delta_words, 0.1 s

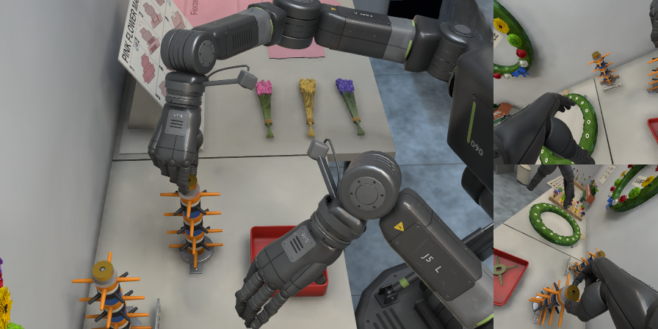R -109 764 703, -1 100 0, -23 0 -97, 17, tips 15 23 124, 15 64 125, 7 45 63, -10 43 56, -22 42 51. L 42 734 463, 0 100 0, 93 0 37, 96, tips 15 12 123, 21 -106 124, 4 -106 125, -13 -107 122, -28 -104 102. Camera 973, -1 72 70, 100 1 0

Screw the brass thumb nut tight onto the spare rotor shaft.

R down 2 cw 4 close 15t500511497i501490497m500500500r500500500l500500500 L right 0
